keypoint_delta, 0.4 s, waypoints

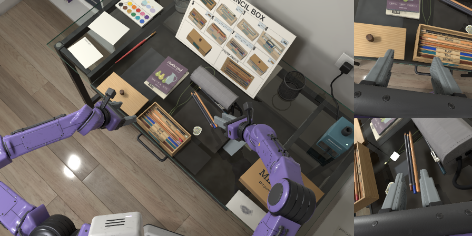R 171 1249 508, -53 62 58, 84 29 46, 26. L -172 1179 503, 46 76 45, 70 -1 -71, 63. Base. Camera 2058, 1 93 38, 100 -1 0

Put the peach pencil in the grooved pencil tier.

R496508506513505507487495493 L500500499500500502499500501 B500500500
